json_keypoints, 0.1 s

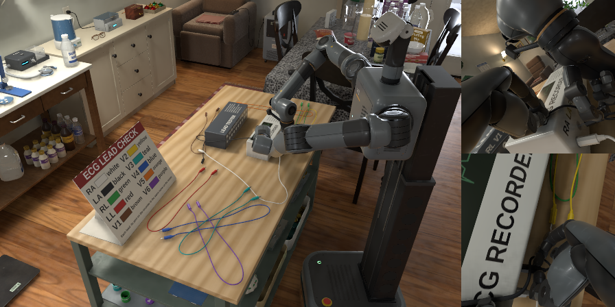R 371 -280 32, 36 45 -82, -62 -54 -57, 0, tips 16 34 107, 25 54 109, 6 45 63, -14 43 57. L 445 -275 98, -5 -56 -83, 2 83 -56, 0, tips 16 -47 121, 24 -53 126, 6 -51 125, -13 -48 121. Base. Camera 564 1322 1129, 2 -82 -57, -100 -2 0
{"right": {"points": [327.9, -334.3, 130.1, 376.9, -274.4, 37.8, 364.4, -285.1, 26.4], "thumb": [16.1, 33.7, 107.3], "index": [24.5, 53.9, 109.2], "middle": [5.6, 44.9, 63.1], "ring": [-13.5, 42.6, 56.6]}, "left": {"points": [451.1, -208.3, 197.6, 445.4, -266.8, 92.5, 445.0, -283.4, 103.6], "thumb": [16.1, -46.7, 120.7], "index": [24.0, -53.5, 125.7], "middle": [5.6, -51.4, 125.1], "ring": [-12.6, -47.6, 121.0]}, "base": [0.0, 0.0, 0.000]}

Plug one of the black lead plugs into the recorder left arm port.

{"right": {"points": [330.2, -336.5, 127.9, 379.2, -276.3, 35.8, 366.4, -287.3, 24.1], "thumb": [18.4, 41.4, 104.1], "index": [23.6, 46.2, 104.8], "middle": [5.6, 44.9, 63.5], "ring": [-13.6, 42.5, 56.7]}, "left": {"points": [451.4, -210.0, 188.3, 445.4, -266.8, 82.3, 445.0, -283.6, 93.2], "thumb": [17.0, -45.9, 121.4], "index": [22.9, -44.6, 122.5], "middle": [5.6, -47.6, 123.8], "ring": [-13.0, -47.5, 121.0]}}
